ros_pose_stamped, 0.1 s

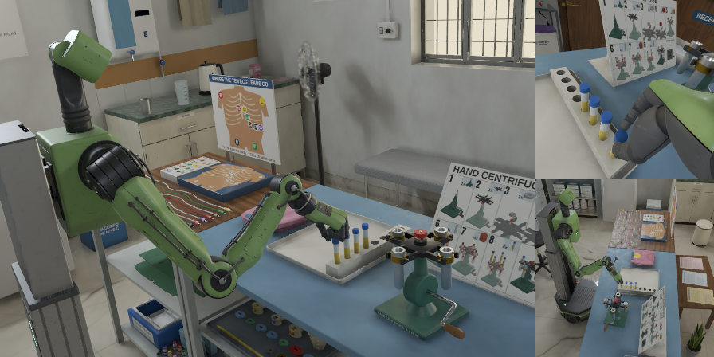R 595 -273 119, 25 23 -94, 67 -75 0, 10, tips 15 28 124, 15 64 126, 6 43 74, -10 40 66. Base. Camera -236 -1354 791, 48 81 -33, 84 -54 -10
pose: {position: {x: 0.5954, y: -0.2727, z: 0.1191}, orientation: {x: -0.920, y: -0.351, z: -0.162, w: 0.063}}
gripper: {position: 0.0104}
thumb: {thumb_x: 0.0152, thumb_y: 0.0282, thumb_z: 0.1241}
index: {index_x: 0.0153, index_y: 0.0639, index_z: 0.1258}
middle: {middle_x: 0.0059, middle_y: 0.0433, middle_z: 0.0744}
ring: {ring_x: -0.0098, ring_y: 0.0400, ring_z: 0.0656}
base: {forward: 0.0000, left: 0.0000, turn_left: 0.000}

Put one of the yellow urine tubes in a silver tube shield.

pose: {position: {x: 0.5961, y: -0.2729, z: 0.1147}, orientation: {x: -0.921, y: -0.350, z: -0.162, w: 0.062}}
gripper: {position: 0.0049}
thumb: {thumb_x: 0.0152, thumb_y: 0.0312, thumb_z: 0.1241}
index: {index_x: 0.0163, index_y: 0.0579, index_z: 0.1258}
middle: {middle_x: 0.0057, middle_y: 0.0434, middle_z: 0.0746}
ring: {ring_x: -0.0098, ring_y: 0.0400, ring_z: 0.0657}
